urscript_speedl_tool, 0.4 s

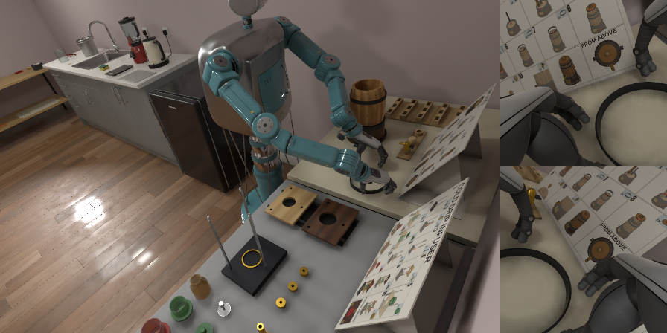R 290 786 778, 2 98 21, 99 0 -10, 60, tips 15 9 124, 24 84 125, 6 84 125. L 320 787 929, -6 98 -20, -96 0 28, 60, tips 15 -9 125, 24 -84 125, 6 -84 125. Base. Camera 1575, -13 60 79, 98 21 0

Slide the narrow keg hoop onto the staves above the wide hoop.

speedl(in_tool([0.025, 0.003, 0.025, 0.00, 0.00, 0.00]), a=5) # right
rq_move(95) # right
set_thumb([0.000, 0.000, 0.000]) # right
set_index([0.000, 0.000, 0.000]) # right
set_middle([0.000, 0.000, 0.000]) # right
speedl(in_tool([0.024, -0.001, 0.025, 0.00, 0.00, 0.00]), a=5) # left
rq_move(95) # left
set_thumb([0.000, 0.000, 0.000]) # left
set_index([0.000, 0.000, 0.000]) # left
set_middle([0.000, 0.000, 0.000]) # left
set_base([0.000, 0.000, 0.000])
